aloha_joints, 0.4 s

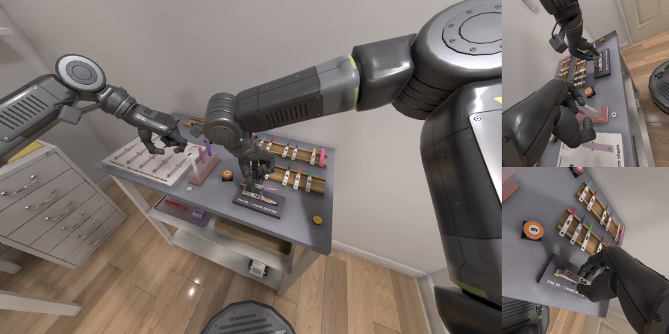R joints 129 12 -116 101 103 -91 111, 436 -69 83, -35 -6 -93, 74 -63 -24, 10, tips 14 34 125, 24 58 126, 6 60 126, -10 41 63, -21 40 57. L joints 99 42 -75 80 121 -82 -54, 524 156 139, 0 -6 -100, 6 100 -6, 13, tips 17 -27 106, 18 -67 107, 7 -43 74, -9 -40 66, -21 -39 59. Torso joints 210. Base. Head -8 38. Camera 142 -11 448, 70 -11 -71, -14 -99 2
[1.723, 0.740, -1.308, 1.397, 2.111, -1.435, -0.935, 0.13, 0.017, -0.027, 0.106, 0.018, -0.067, 0.107, 0.007, -0.043, 0.074, -0.009, -0.040, 0.066, -0.021, -0.039, 0.059, 2.248, 0.218, -2.029, 1.759, 1.804, -1.588, 1.944, 0.10, 0.014, 0.034, 0.125, 0.024, 0.058, 0.126, 0.006, 0.060, 0.126, -0.010, 0.041, 0.063, -0.021, 0.040, 0.057, 0.210, 0.000, 0.000, 0.000, -0.140, 0.662]

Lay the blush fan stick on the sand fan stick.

[1.723, 0.740, -1.309, 1.395, 2.111, -1.435, -0.936, 0.13, 0.017, -0.028, 0.106, 0.017, -0.066, 0.107, 0.007, -0.043, 0.074, -0.010, -0.040, 0.066, -0.021, -0.039, 0.059, 2.300, 0.315, -2.055, 1.999, 1.602, -1.419, 2.153, 0.00, 0.015, 0.039, 0.124, 0.024, 0.056, 0.126, 0.006, 0.058, 0.125, -0.010, 0.041, 0.063, -0.021, 0.040, 0.057, 0.210, 0.000, 0.000, 0.000, -0.139, 0.661]
